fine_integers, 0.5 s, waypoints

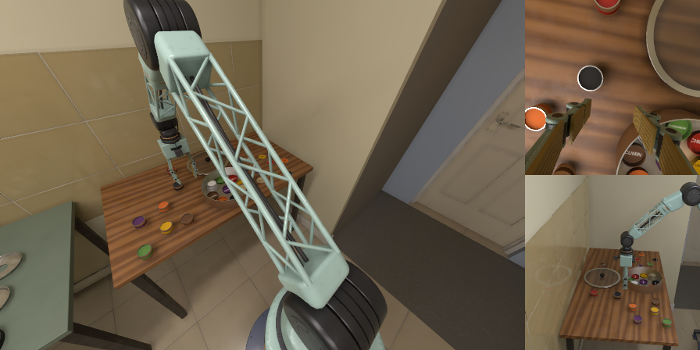R 906 28 106, -2 -1 -100, 0 -100 1, 80. Base. Camera 46 157 769, 59 -47 -65, -62 -78 0
90585,2823,10587,31325,-42,-317,8029,0,0,0

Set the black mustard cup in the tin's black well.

95547,8129,8760,31383,-1220,-2,8028,4,3,-1
